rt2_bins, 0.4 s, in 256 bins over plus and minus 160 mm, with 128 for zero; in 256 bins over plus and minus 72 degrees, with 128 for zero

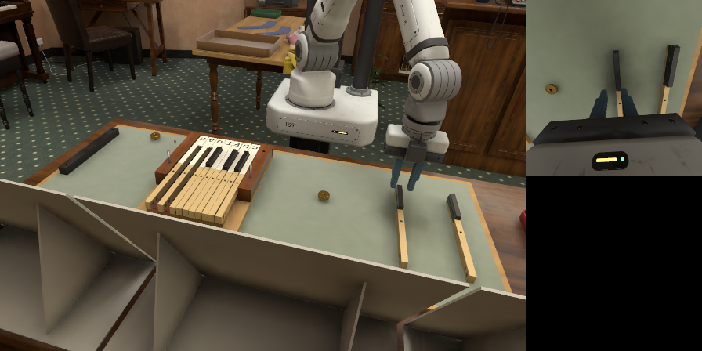R 514 265 90, -1 0 -100, -1 100 0, 24. Base. Camera 1230 125 529, -81 -19 -55, -25 97 4

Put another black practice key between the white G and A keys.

0 128 131 118 128 127 128 199 128 128 128
